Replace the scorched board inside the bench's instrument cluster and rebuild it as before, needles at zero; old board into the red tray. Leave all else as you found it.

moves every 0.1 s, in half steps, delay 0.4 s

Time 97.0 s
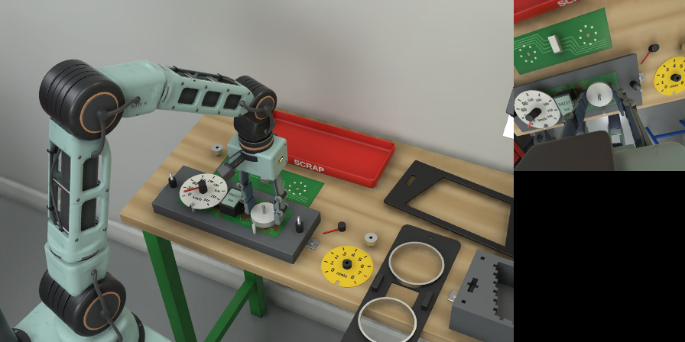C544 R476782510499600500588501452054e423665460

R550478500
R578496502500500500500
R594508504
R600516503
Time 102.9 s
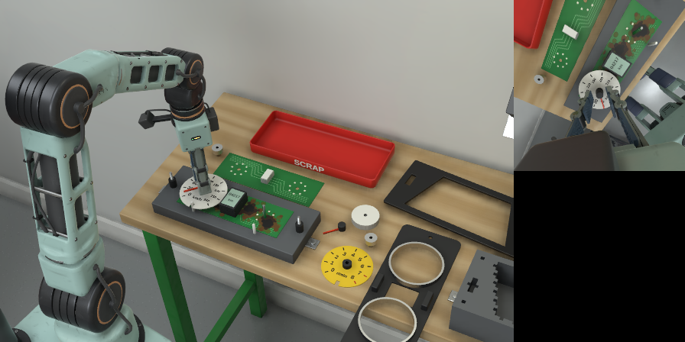C544 R445776528500600500529500404031e412663458

hold
hold
hold
hold
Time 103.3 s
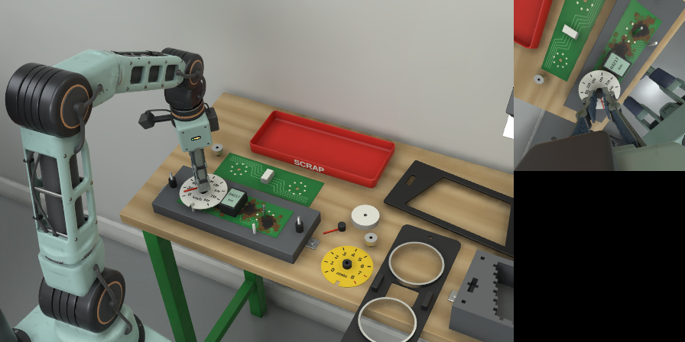C544 R445776528500600500529500404015e412663458

R500488500
R500476502
R498464512
R494464530
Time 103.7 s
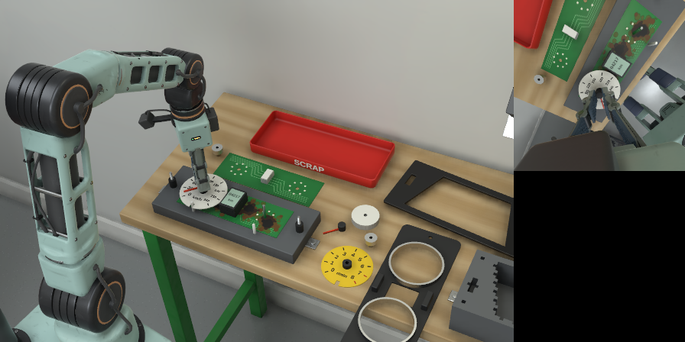C544 R445776528500600500529500404014e412663458

R490490561
R487510585
R486528595
R486540593
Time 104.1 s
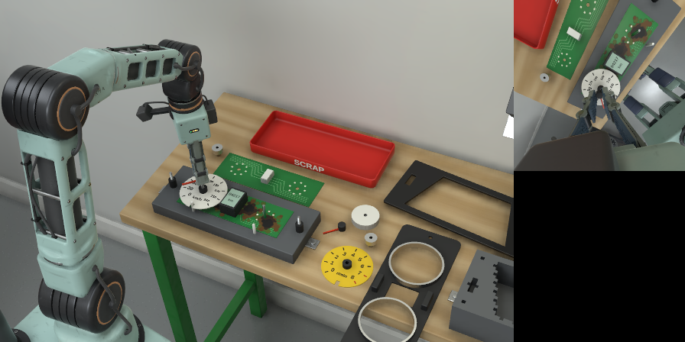C544 R445771529500600501529501404014e411663457

R487554583502502498500
R489566571
R494564546
R497554520
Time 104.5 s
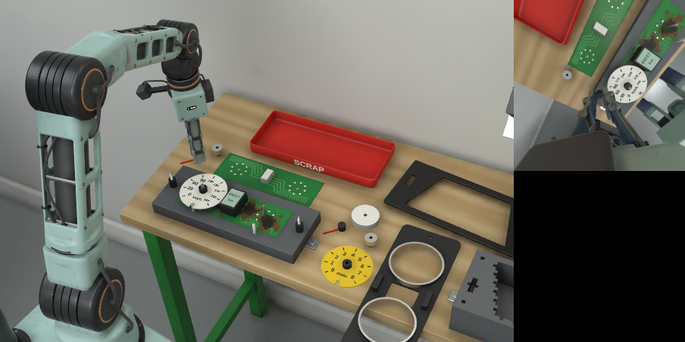C544 R441775550499600499528499404014e416669475

R499536504
R500520500
hold
hold
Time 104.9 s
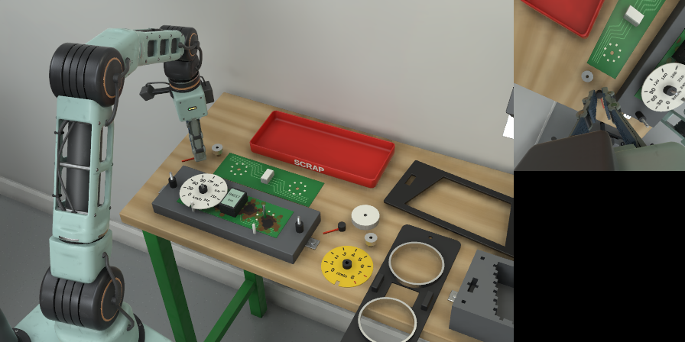C544 R440788561500600499528499404014e418675488

R502502500500500500515
hold
R500500500
hold
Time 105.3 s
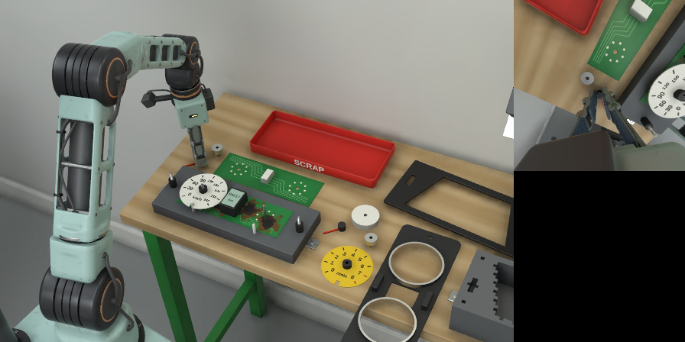C544 R440791561500600500528500404014e418676488

hold
hold
hold
hold
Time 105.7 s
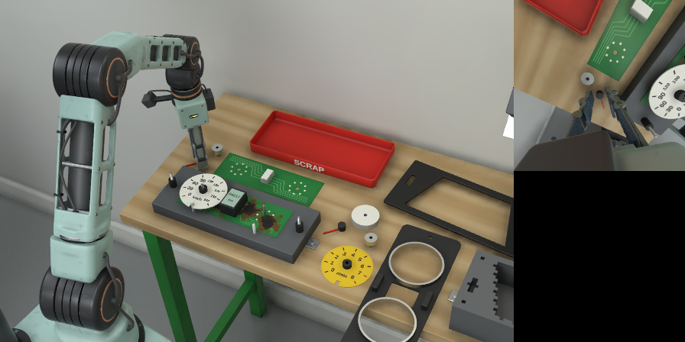C544 R440791561500600500528500404030e419676488

R501480496500494500503
R501458492500488500500
R505442476500480500500
R507438459500470500500
R509446445500464500500
R508460439498464500500
R508472437498464502500
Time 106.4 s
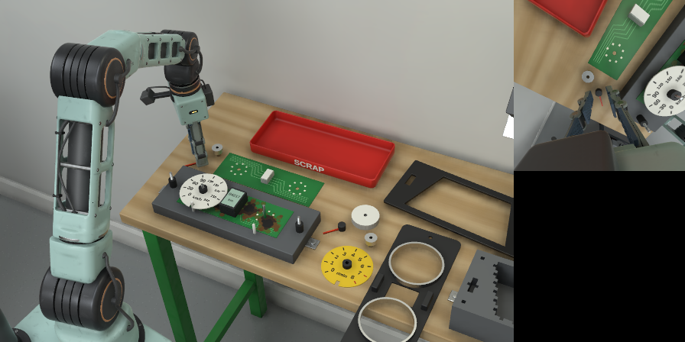C544 R440785559500600500534500406033e418673483

R510480437498464502500
R510486437498462500500
R508494440500462500500
R507506442500464502500
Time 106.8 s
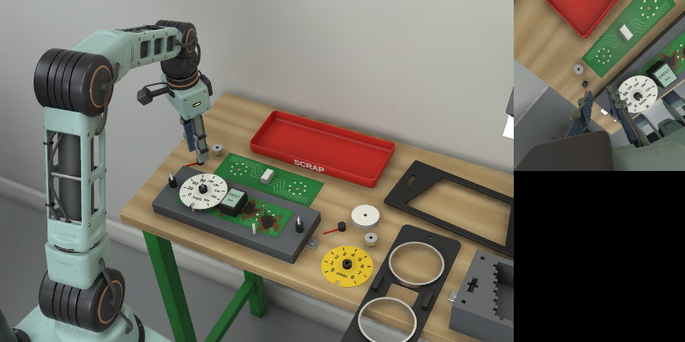C544 R442775549501600501555500416033e416668473

R508518451498466502500
R506528470498474500500
R502534486498484500500
R501526496
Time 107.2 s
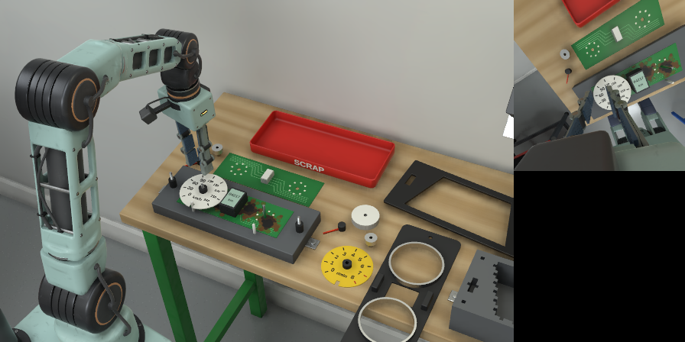C544 R444771535500600501576500435033e414664461

R500512498
hold
hold
R500500502500500500476
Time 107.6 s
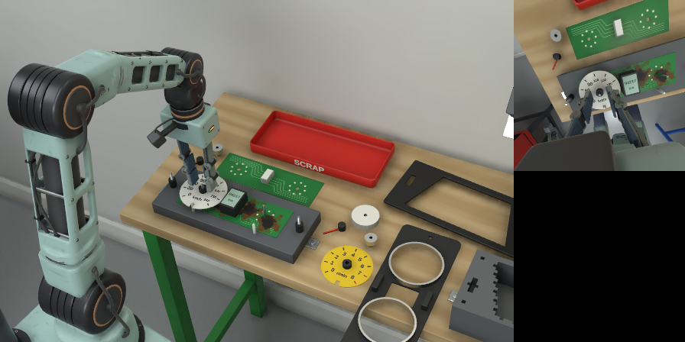C544 R445778528499600500588500452033e414663459

hold
R500502500
hold
hold
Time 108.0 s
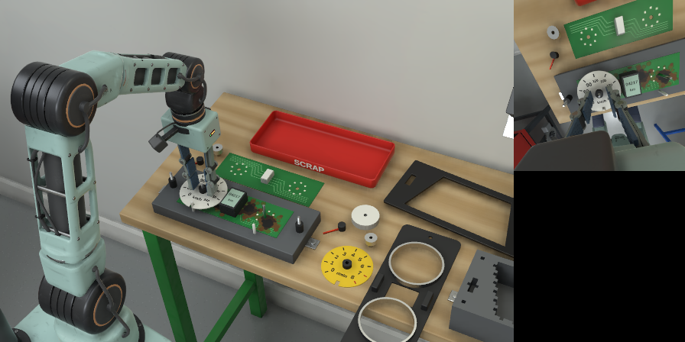C544 R445778528500600500588500452033e414663459

hold
hold
hold
R500482500
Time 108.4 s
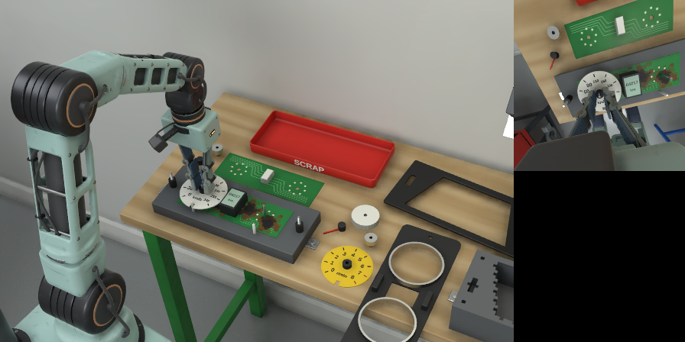C544 R445779528500600500588500452017e414663459

R500464500
R500452500
R501452506
R508464531
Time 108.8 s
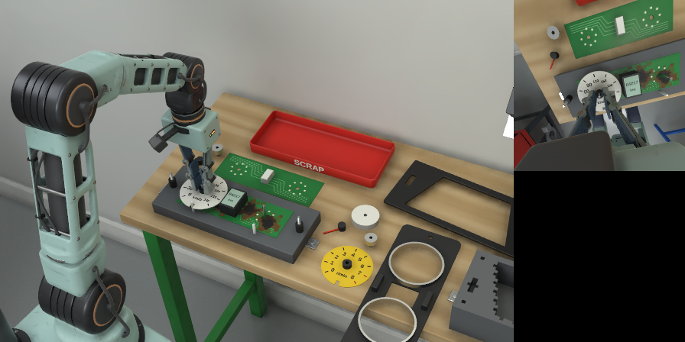C544 R445777528500600500588500452016e413663458

R515482558
R522498581
R524508594
R526514600502500498500
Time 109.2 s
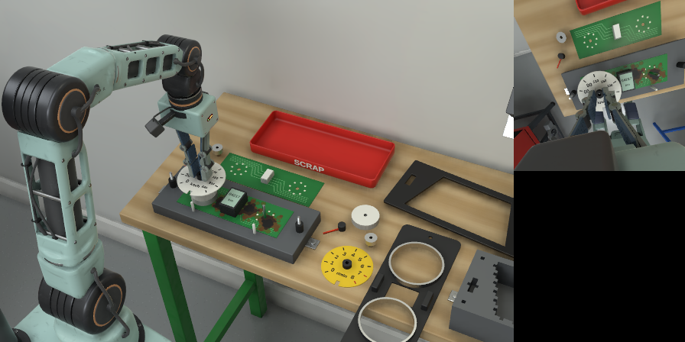C544 R445768529500600500588500452016e412663456

R526518598
R524522598
R524526598
R524532596
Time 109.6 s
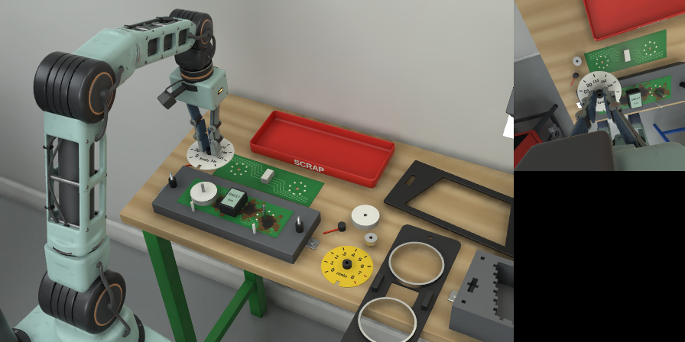C544 R450768547499600499588500452016e418667469

R525538592
R523548588
R520556579502500498500
R515558554
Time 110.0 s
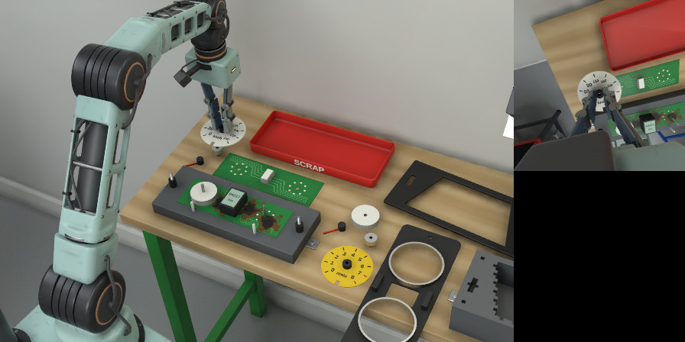C544 R456774571499600499588500452016e427681492

R507552527
R503532508
R502518502
R502508500
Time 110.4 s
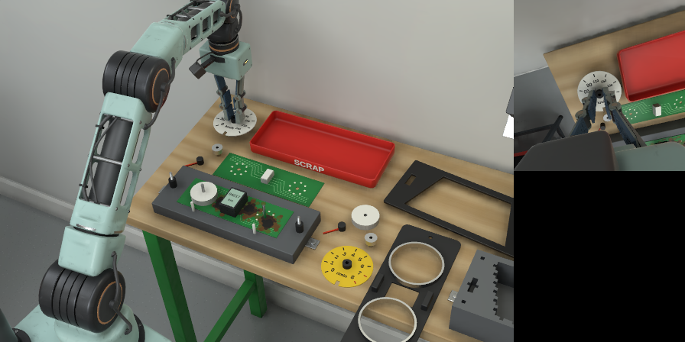C544 R460784587499600499588500452016e431693505

hold
hold
R500502500500500500513
hold
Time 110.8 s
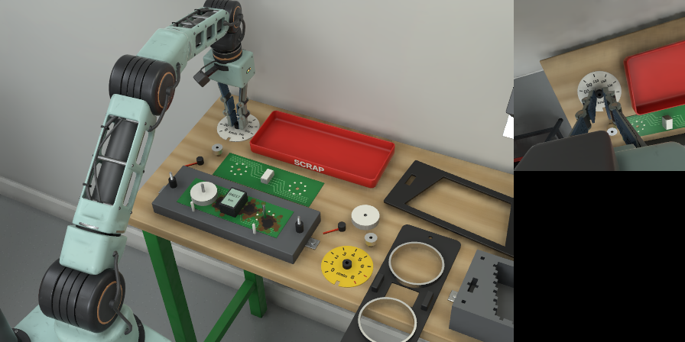C544 R460790589500600500587500452016e432698508

R500500500
hold
hold
hold
hold
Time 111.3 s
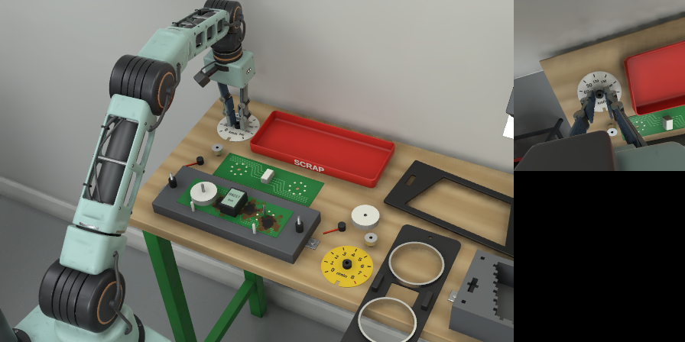C544 R460790589500600500587501452030e432698508

hold
R498482498
R497462490500500500539
R490448464
R484446435
R478448417
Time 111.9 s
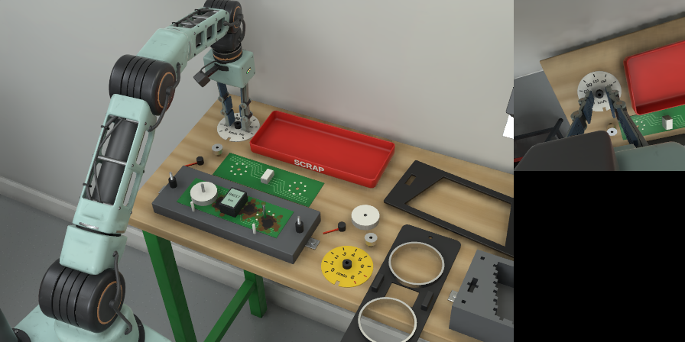C544 R460790589500600500587500452030e432698508

R477458408
R478466404
R476470402
R474476400
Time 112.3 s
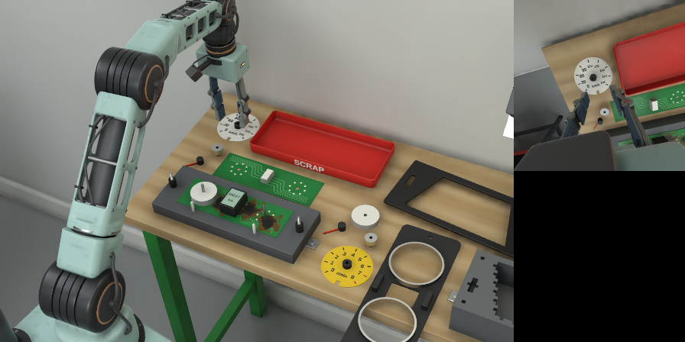C544 R458778579500600501588500452056e430688500

R474482400
R475492398
R476504402
R479526413
